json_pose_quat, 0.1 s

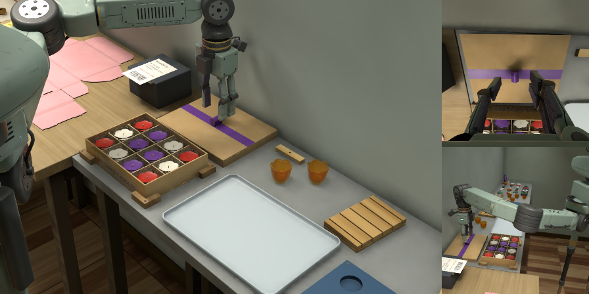R 777 -111 74, 0 0 -100, -30 -95 0, 54. Base. Camera -364 -751 877, 72 39 -58, 48 -88 0
{"arm": {"position": [0.777, -0.111, 0.074], "rotation": [0.000, 0.989, -0.150, -0.002], "gripper": 0.054}, "base": [0.000, 0.000, 0.000]}

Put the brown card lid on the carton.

{"arm": {"position": [0.777, -0.111, 0.056], "gripper": 0.032}}
